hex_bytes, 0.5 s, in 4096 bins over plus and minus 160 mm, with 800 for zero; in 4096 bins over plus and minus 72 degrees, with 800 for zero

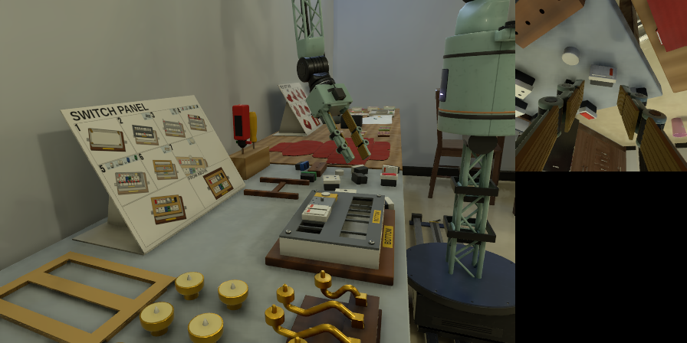R 295 238 1040, 31 77 -56, 88 0 48, 54. Base. Camera 304, -1 26 96, 100 5 0

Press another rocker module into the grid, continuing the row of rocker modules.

8D18028FC800800800B1C800800800
